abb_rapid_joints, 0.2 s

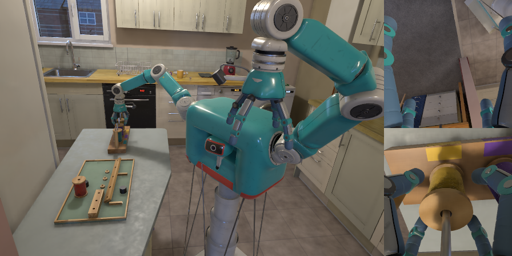R joints 59 120 -102 73 129 -63 -56, 173 -785 97, 1 -1 -100, 99 15 0, 70, tips 0 -42 123, 42 0 123, 0 42 123, -42 0 123. L joints 154 71 -118 75 -44 115 -60, 374 339 504, 0 0 -100, 0 -100 0, 126, tips 0 73 123, 73 0 123, 0 -73 123, -73 0 123. Torso joints 427. Base. Camera 783 601 703, -61 -69 -39, -76 64 5
T_ROB_R: MoveAbsJ [58.5,120.3,-101.5,72.6,128.9,-62.8,-56.1], vmax, fine, tool0;
T_ROB_R: g_MoveTo 70.3;
T_ROB_R: Set_thumb [0.0,-42.0,123.0];
T_ROB_R: Set_index [41.7,0.0,123.1];
T_ROB_R: Set_middle [0.0,41.7,123.1];
T_ROB_R: Set_ring [-41.9,0.0,123.3];
T_ROB_L: MoveAbsJ [153.9,71.3,-117.5,75.3,-44.3,115.4,-60.2], vmax, fine, tool0;
T_ROB_L: g_MoveTo 126.1;
T_ROB_L: Set_thumb [0.0,72.7,123.1];
T_ROB_L: Set_index [72.8,0.0,123.1];
T_ROB_L: Set_middle [0.0,-72.8,123.1];
T_ROB_L: Set_ring [-72.8,0.0,123.1];
Set_torso [426.6];
Set_base [0.0,0.0,0.0];

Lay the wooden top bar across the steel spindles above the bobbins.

T_ROB_R: MoveAbsJ [58.7,121.1,-100.1,72.7,128.0,-64.3,-55.7], vmax, fine, tool0;
T_ROB_R: g_MoveTo 72.1;
T_ROB_R: Set_thumb [0.0,-42.8,123.0];
T_ROB_R: Set_index [42.0,0.0,123.2];
T_ROB_R: Set_middle [0.0,41.9,123.2];
